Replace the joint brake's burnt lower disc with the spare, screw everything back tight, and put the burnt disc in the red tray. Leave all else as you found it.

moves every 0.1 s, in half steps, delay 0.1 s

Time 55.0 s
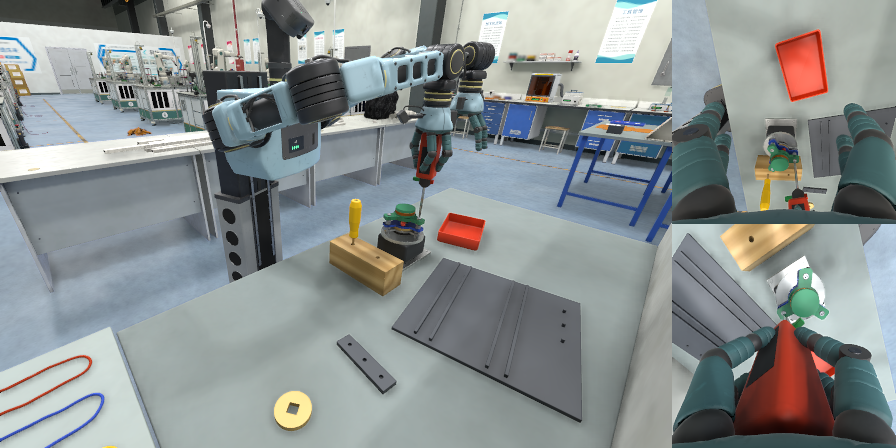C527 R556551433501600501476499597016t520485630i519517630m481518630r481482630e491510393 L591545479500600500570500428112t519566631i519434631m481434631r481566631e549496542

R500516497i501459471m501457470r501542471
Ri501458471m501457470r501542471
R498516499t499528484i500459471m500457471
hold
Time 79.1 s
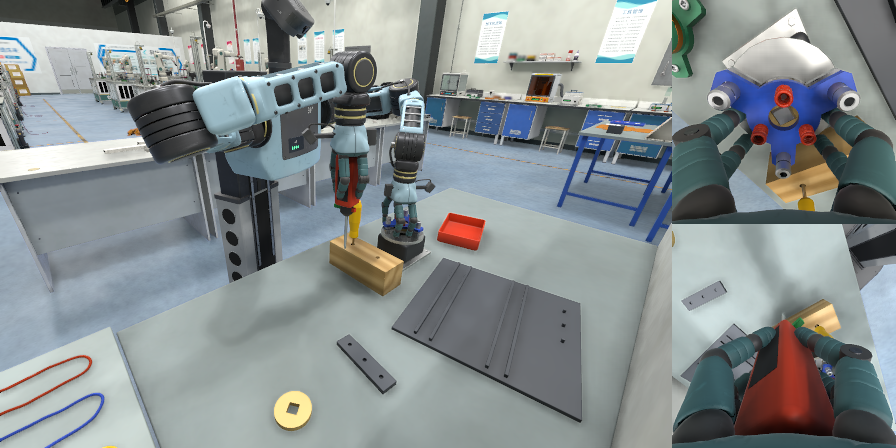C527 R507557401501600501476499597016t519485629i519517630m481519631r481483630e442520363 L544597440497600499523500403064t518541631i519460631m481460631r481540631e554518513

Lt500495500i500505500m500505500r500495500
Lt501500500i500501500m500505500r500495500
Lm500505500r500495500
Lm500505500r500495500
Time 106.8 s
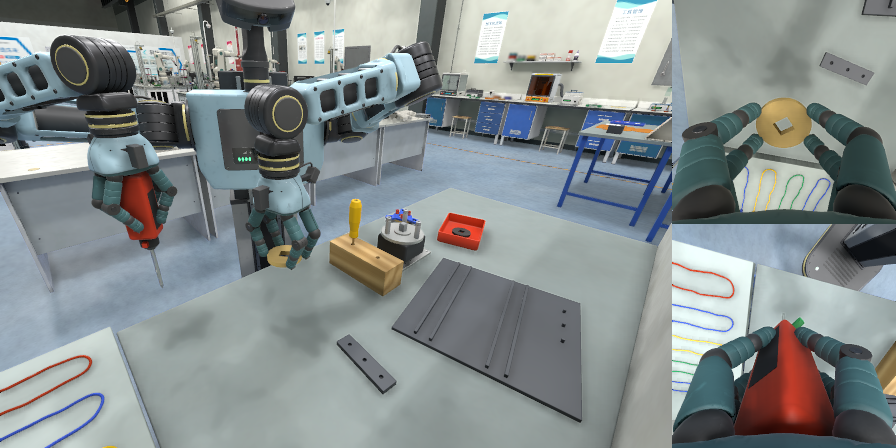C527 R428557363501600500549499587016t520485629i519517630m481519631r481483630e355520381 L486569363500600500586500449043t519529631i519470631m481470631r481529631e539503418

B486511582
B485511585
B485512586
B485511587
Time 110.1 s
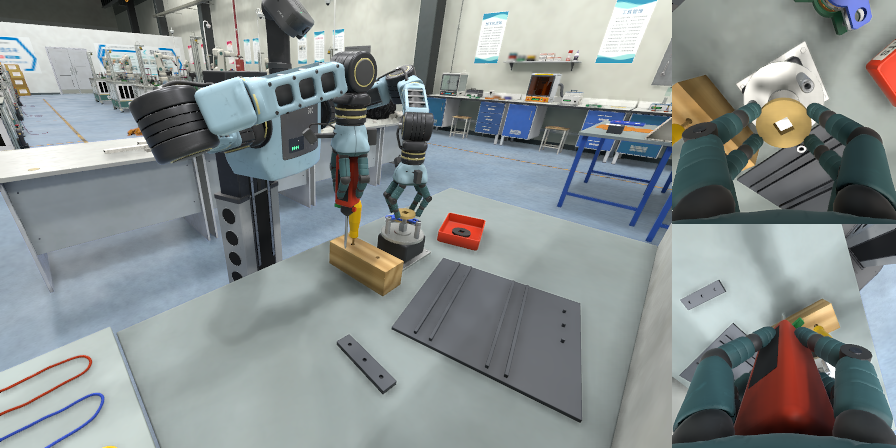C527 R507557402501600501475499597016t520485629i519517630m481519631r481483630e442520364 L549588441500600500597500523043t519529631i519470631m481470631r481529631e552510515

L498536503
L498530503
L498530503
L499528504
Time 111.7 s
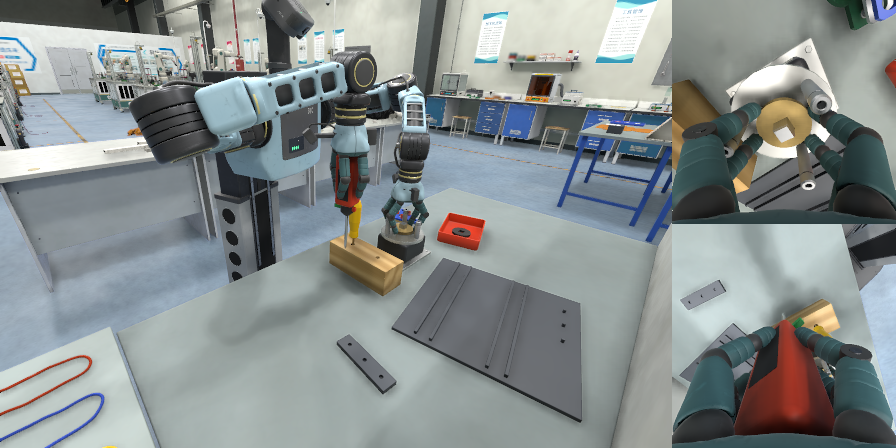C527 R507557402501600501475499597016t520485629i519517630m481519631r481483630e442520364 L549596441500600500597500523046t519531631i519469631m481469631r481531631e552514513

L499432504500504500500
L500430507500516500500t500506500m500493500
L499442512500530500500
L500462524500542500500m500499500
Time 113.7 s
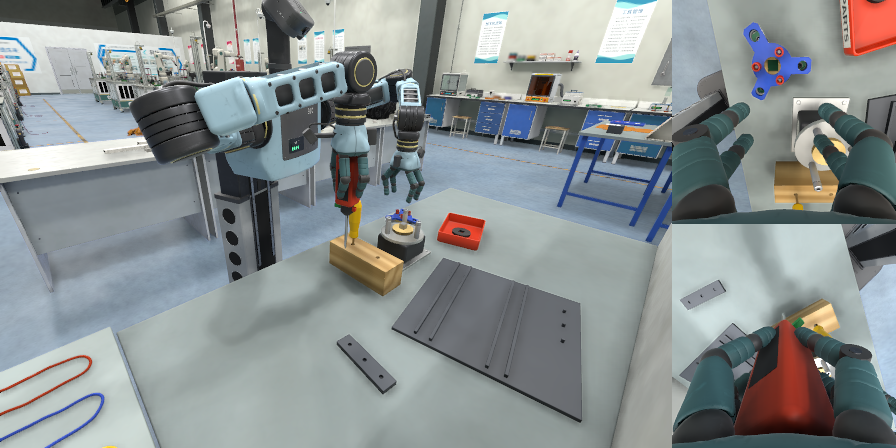C527 R507557402501600501475499597016t520485629i519517630m481519631r481483630e442520364 L552585473500600500563500422066t519541631i519459631m481459631r481541631e555512548

L503540537500548500500
L502542536500548500500
L501540533500546500500
L500534527501538498500
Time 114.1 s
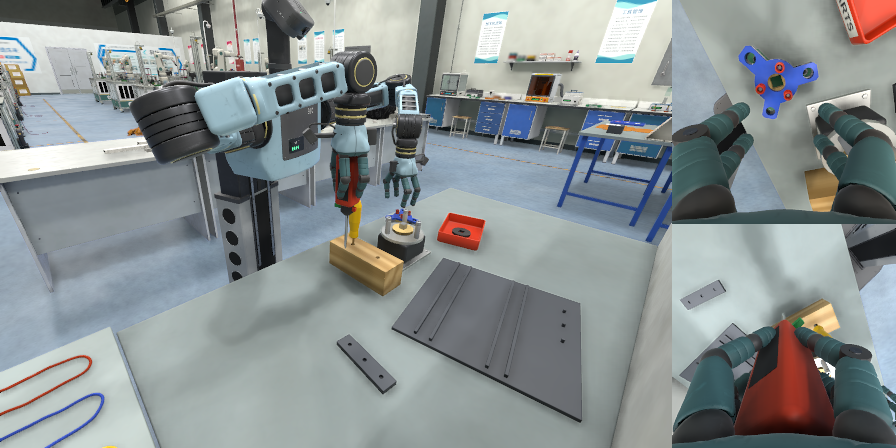C527 R507557402501600501475499597016t520485629i519517630m481519631r481483630e442520364 L552592479500600500539500408066t519541631i519459631m481459631r481541631e555516553

L499526522501530498500
L500514514
L499506509500508500500
hold
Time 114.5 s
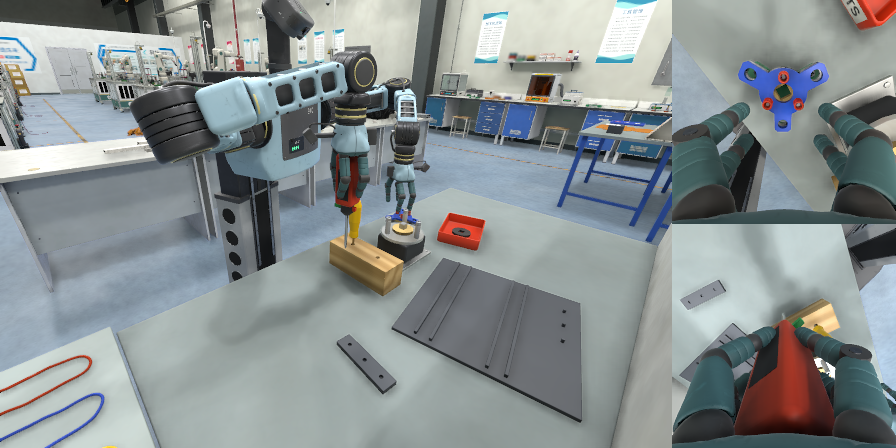C527 R507557402501600501475499597016t520485629i519517630m481519631r481483630e442520364 L553596482500600500524500403066t519541631i519459631m481459631r481541631e555518555

hold
L499500502
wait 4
L498500499
hold
hold
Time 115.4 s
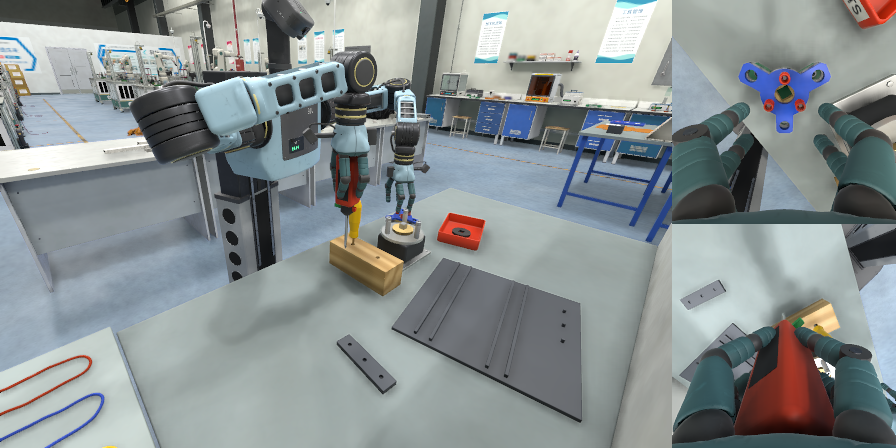C527 R507557402501600501475499597016t520485629i519517630m481519631r481483630e442520364 L553597482500600500523500403066t519541631i519459631m481459631r481541631e555518555

hold
L498498503
hold
L498502503m500501500e501498496
L499510502498500503500e501500496
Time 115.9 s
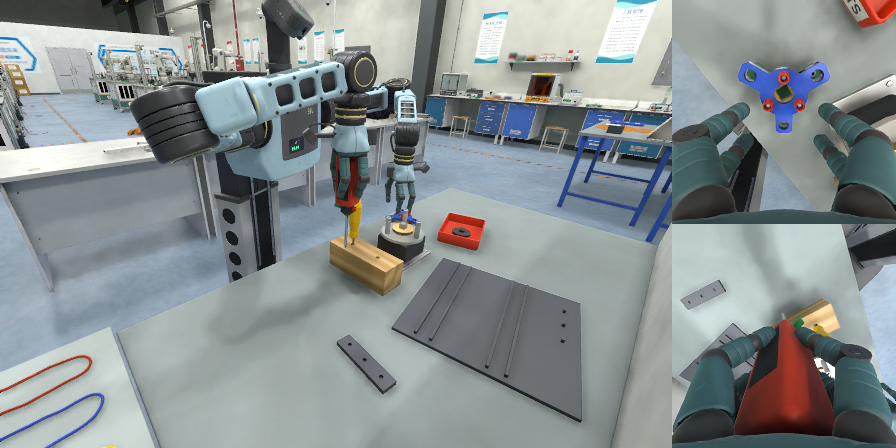C527 R507557402501600501475499597016t520485629i519517630m481519631r481483630e442520364 L552597482500600500523500403066t519541631i519459631m481459631r481541631e555518555

L499526502498498506500
L499542502
L499554502499498504500
L499558502
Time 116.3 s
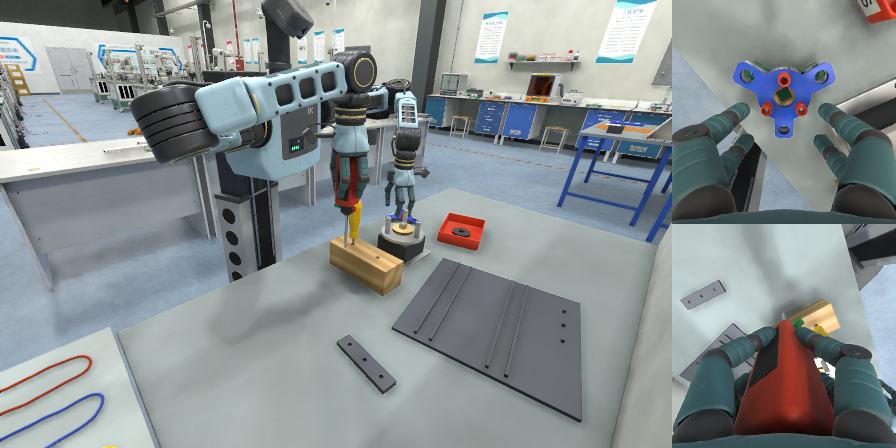C527 R507557402501600501475499597016t520485629i519517630m481519631r481483630e442520364 L552602482497600499524500403066t519541631i519459631m481459631r481541631e556520554

L498554503
L499542502
L499528502
L499514502
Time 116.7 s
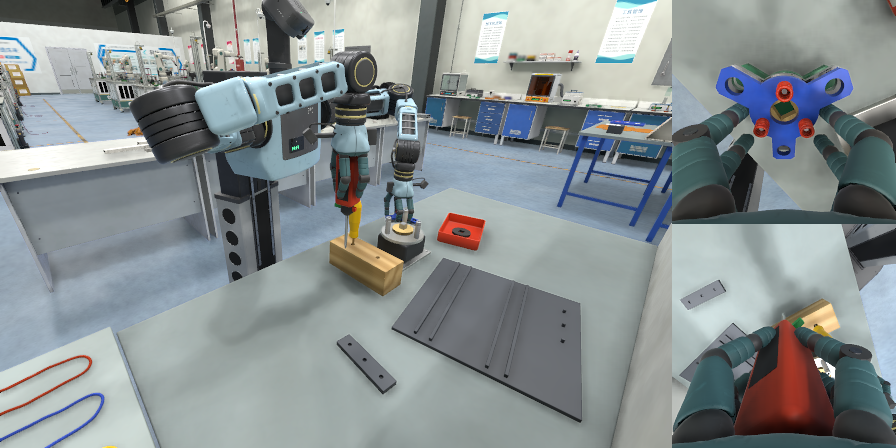C527 R507557402501600501475499597016t520485629i519517630m481519631r481483630e442520364 L552610482496600499524500403066t519541631i519459631m481460631r481541631e557524552

hold
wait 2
Lt500495500i500505500m500505500r500495500
hold
Lt500495500i500505500m500505500r500495500
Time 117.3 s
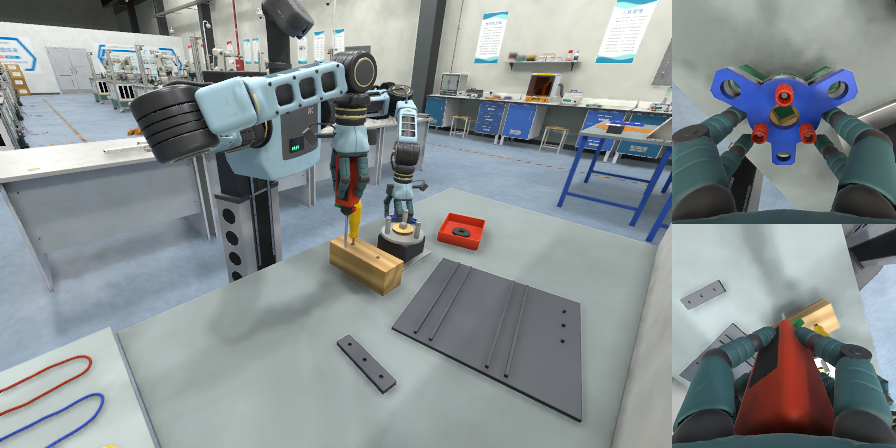C527 R507557402501600501475499597016t520485629i519517630m481519631r481483630e442520364 L553611482497600499524500403061t519539631i519461631m481462631r481539631e557524552

Ri501458471m501457470r501542471 Lt500499500i500505500m500505500r500495500
Ri501458471m501457470r501542471 Li500501500m500505500r500495500
Ri501458471m501457470r501542471 Lm500505500r500495500
Ri501458471m501457470r501542471 Lm500505500r500495500
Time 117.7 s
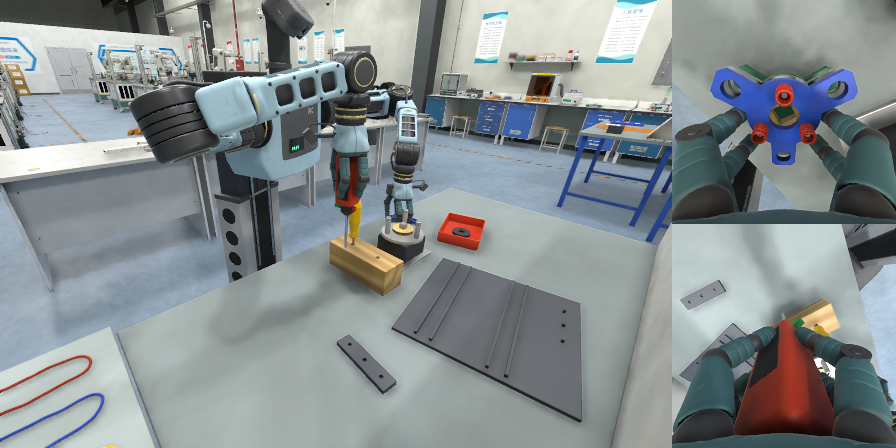C527 R507557402501600501475499597016t520485629i519517630m481519631r481483630e442520364 L553611482497600499524500403058t519537631i519463631m481467631r481533631e557524552

Ri501458471m501457470r501542471 Lm500505500r500495500
Ri501458471m501457470r501542471 Lm500505500r500495500
Ri501458471m501457470r501542471 Lm500505500r500495500
Ri501458471m501457470r501542471 Lm500505500r500495500
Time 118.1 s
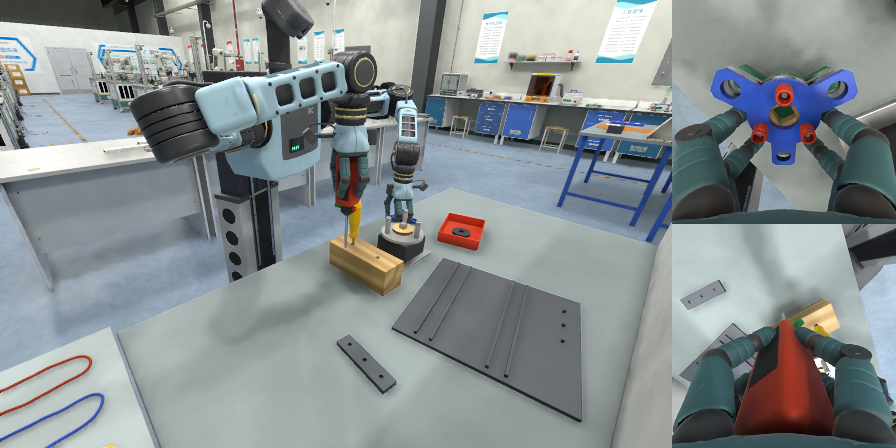C527 R507557402501600501475499597016t520485629i519517630m481519631r481483630e442520364 L553611482497600499524500403058t519537631i519462631m481473631r481528631e557524552

Rt498526485i501458471m501457470r501542471 Lm500505500r500495500
Ri501458471m501457470r501542471 Lm500505500r500495500
Ri501458471m501457470r501542471 Lm500505500r500495500
Ri501458471m501457470r501542471 Lm500505500r500495500
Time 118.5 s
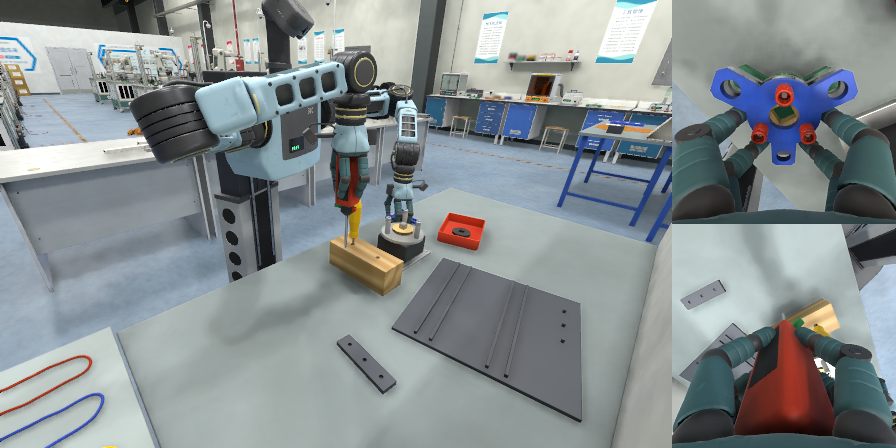C527 R507557402501600501475499597016t519485629i519517630m481519631r481483630e442520364 L553611482497600499524500403058t519537631i519462631m481478631r481522631e557524552

Ri501458471m501457470r501542471 Lm500505500r500495500
Ri501458471m501457470r501542471 Lm500505500r500495500
Ri501458471m501457470r501542471 Lt500497500i500505500m500504499r500496499
Ri501458471m501457470r501542471 Lt500491499i500514498m500513495r500488495
Ri501458471m501457470r501542471 Lt500485497i500523496m500521491r500480491
Rt499527485i501458471m501457470r501542471 Lt500484497i500525495m500523490r500478490
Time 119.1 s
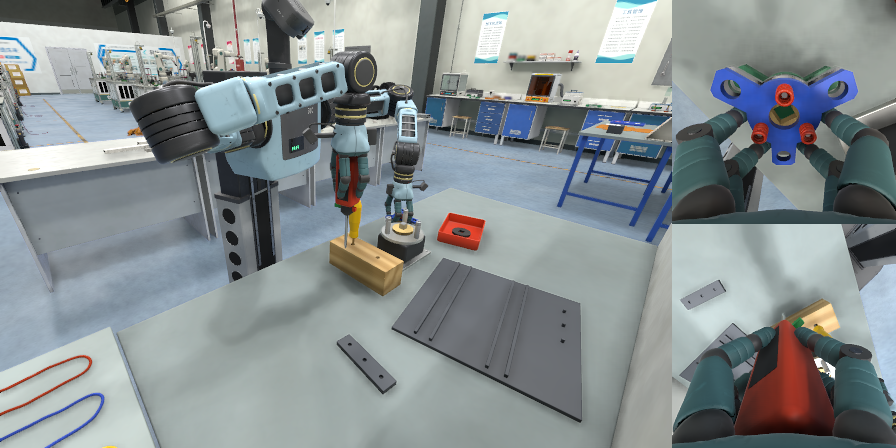C527 R507557402501600501475499597016t519485629i519517630m481519631r481483630e442520364 L553611482497600499524500403054t519535631i519464631m481483631r481517631e557524552

Ri501458471m501457470r501542471
Ri501458471m501457470r501542471 Lm500522490
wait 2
L499490502
L499480502
L497458500
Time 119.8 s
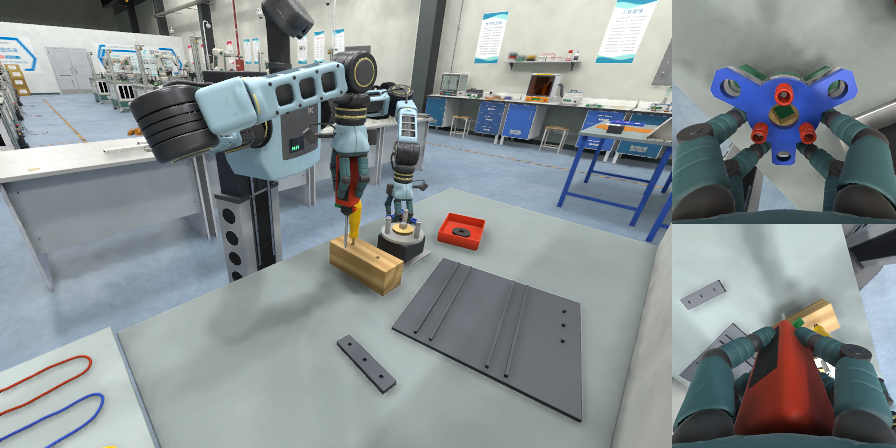C527 R507557402501600501475499597016t519485629i519517630m481519631r481483630e442520364 L553610482496600499524500403054t519535631i519464631m481483631r481517631e557524552

L496436495
L495406487
L493384475e492450494
L489374460e493444475
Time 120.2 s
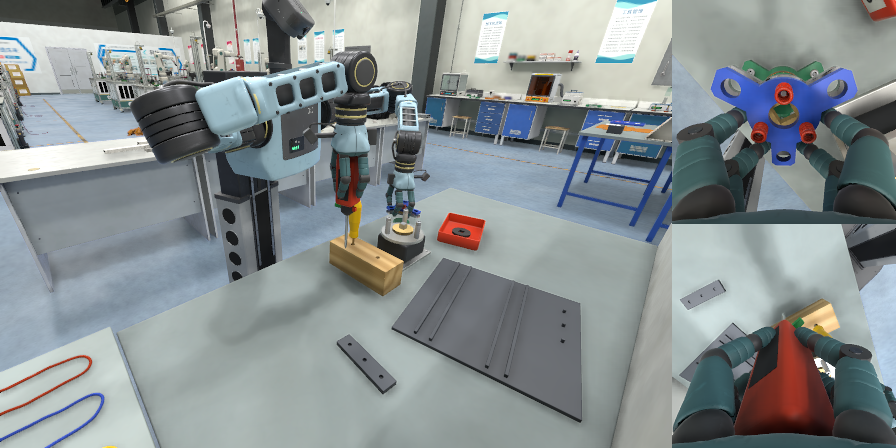C527 R507557402501600501475499597016t519485629i519517630m481519631r481483630e442520364 L552597480497600499524500403054t519535631i519464631m481483631r481517631e556519553

L483378444e495446455
L479400416500502500500e498454423
L473426393
L468446376
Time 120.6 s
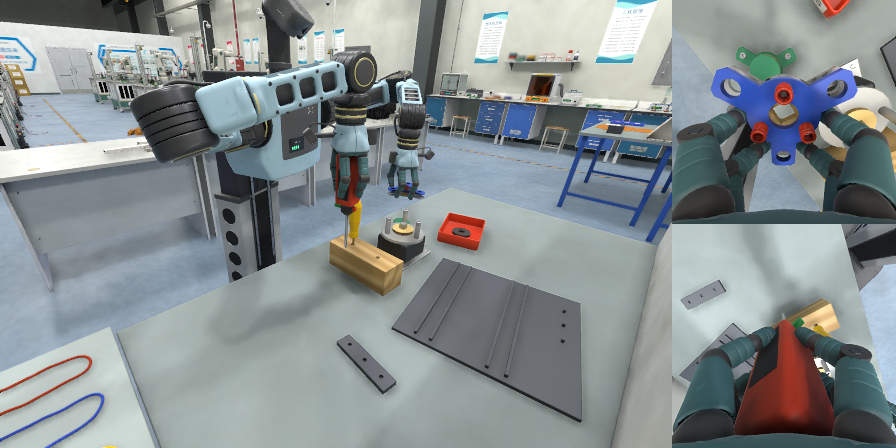C527 R507557402500600501475499597016t519485629i519517630m481519631r481483630e442520364 L550580468496600499524500403054t519535631i519464631m481483631r481517631e555511543

L468454372
L469460382
L473466397
L478474423
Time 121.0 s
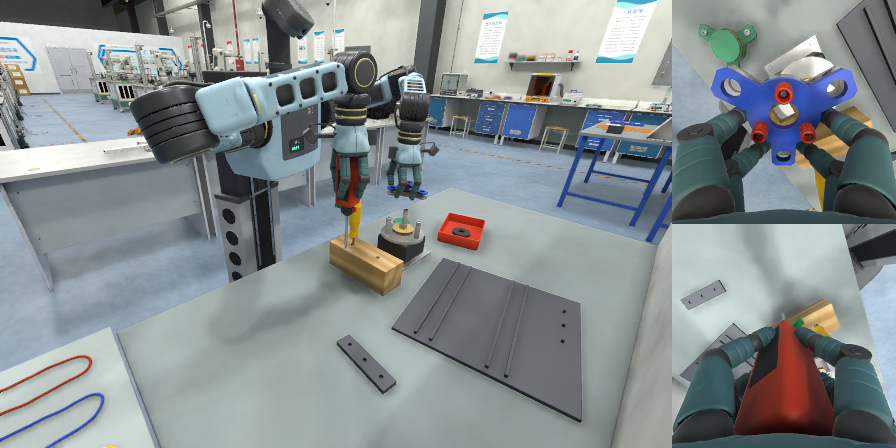C527 R507557401501600501475499597016t519485629i519517630m481519631r481483630e442520364 L545574447496600500523501403054t519535631i519464631m481483631r481517631e553508524

L486482451
L493488475
hold
hold
